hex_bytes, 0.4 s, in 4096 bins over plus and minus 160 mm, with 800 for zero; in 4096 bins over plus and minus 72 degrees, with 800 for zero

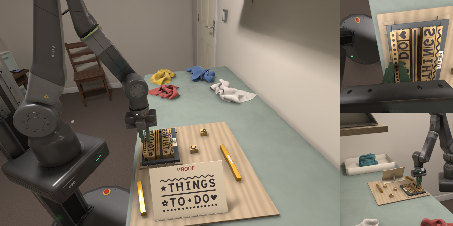R -137 465 565, -1 100 0, 100 1 7, 11. Base. Camera 519, -5 53 85, 100 9 0

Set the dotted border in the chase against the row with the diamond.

8048C97FF800800800EAB800800800
